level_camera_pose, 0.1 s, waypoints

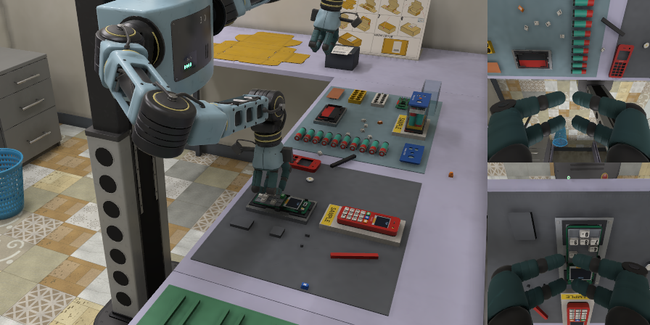R 71 643 1030, 10 99 -5, 39 0 92, 8, tips 19 -12 109, 19 12 109, -19 11 108, -19 -11 108. L 224 443 1466, -11 99 4, -39 0 -92, 7, tips 19 12 109, 19 -12 109, -19 -12 109, -19 12 109. Base. Camera 1492, 0 48 88, 100 0 0
R518661508510599495539500592008t500500500i500500500m500500500r500500500 L556611616489599504461500408007t500500500i500500500m500500500r500500500 B500500500

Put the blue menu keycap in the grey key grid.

R522656492510599495539500592008m500501501r500499501
